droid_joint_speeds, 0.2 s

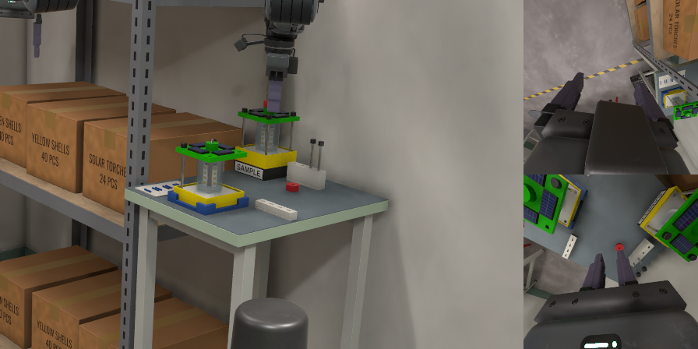R joints -22 -5 14 108 -10 -86 101, 291 -300 986, 0 1 -100, 96 -27 0, 24. L joints -3 -9 18 107 -34 -103 15, 392 279 1072, 0 0 -100, 0 -100 0, 94. Torso joints 736. Base. Camera -1610 219 1339, 93 -25 -25, -24 -97 8

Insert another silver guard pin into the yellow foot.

[0.41, -0.12, 0.66, -0.47, 0.32, 0.14, 0.08, 0.74, 0.00, 0.00, 0.00, 0.00, 0.00, 0.00, 0.00, 0.00, 0.000, 0.000, 0.000, 0.00]
